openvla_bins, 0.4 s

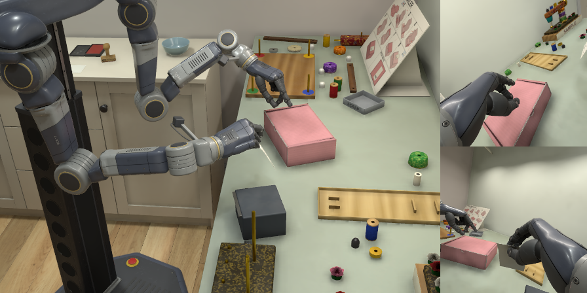R 82 -24 1486, 47 14 87, 72 -62 -29, 0, tips 15 41 123, 23 52 124, 6 54 124, -10 43 56, -22 42 51. L 164 -129 1736, 25 93 25, -84 8 54, 11, tips 18 -47 122, 24 -100 126, 6 -48 123, -10 -41 61, -22 -40 55. Base. Camera 978, -4 -84 -54

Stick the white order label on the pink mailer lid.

165 89 176 131 126 131 0 128 128 128 128 128 128 128 128 128 128 128 128 128 128 128 170 115 176 125 93 108 37 128 128 128 128 128 128 128 128 128 128 128 128 128 128 128 128 128 128
